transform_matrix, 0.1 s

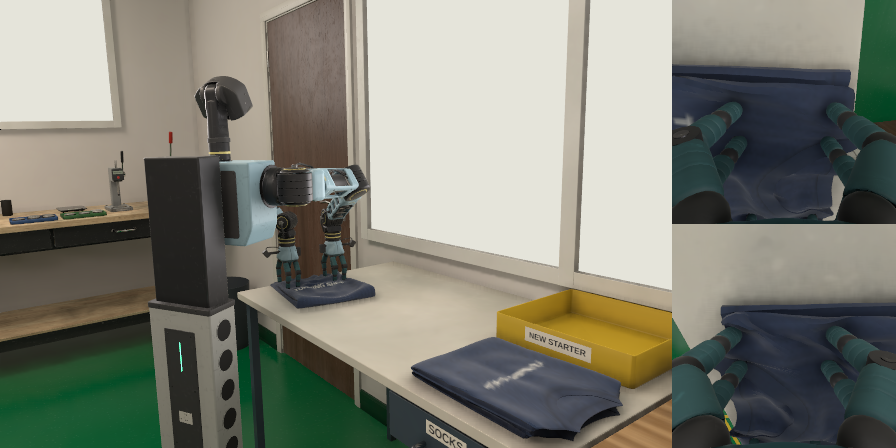R 545 -105 24, 0 -1 -100, -63 -77 1, 75, tips 19 -45 131, 19 46 131, -19 45 131, -19 -45 131. L 406 10 25, -1 0 -100, 63 78 0, 75, tips 19 46 131, 19 -45 131, -19 -45 131, -19 46 132. Base. Camera -1159 -977 532, 88 44 -16, 45 -89 -3
right matrix: 0.774 -0.634 -0.001 0.545 -0.634 -0.774 -0.006 -0.105 0.003 0.005 -1.000 0.024; gripper: 0.075; thumb: 0.019 -0.045 0.131; index: 0.019 0.046 0.131; middle: -0.019 0.045 0.131; ring: -0.019 -0.045 0.131
left matrix: -0.778 0.628 -0.006 0.406 0.628 0.778 0.000 0.010 0.005 -0.003 -1.000 0.025; gripper: 0.075; thumb: 0.019 0.046 0.131; index: 0.019 -0.045 0.131; middle: -0.019 -0.045 0.131; ring: -0.019 0.046 0.132
base: 0.000 0.000 0.000

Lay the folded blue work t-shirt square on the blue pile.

right matrix: 0.774 -0.634 -0.001 0.545 -0.634 -0.774 -0.005 -0.105 0.002 0.004 -1.000 0.025; thumb: 0.019 -0.046 0.131; index: 0.019 0.045 0.131; middle: -0.019 0.046 0.131; ring: -0.019 -0.046 0.131
left matrix: -0.778 0.629 -0.006 0.406 0.629 0.778 0.003 0.011 0.006 -0.002 -1.000 0.025; thumb: 0.019 0.045 0.132; index: 0.019 -0.046 0.130; middle: -0.019 -0.046 0.130
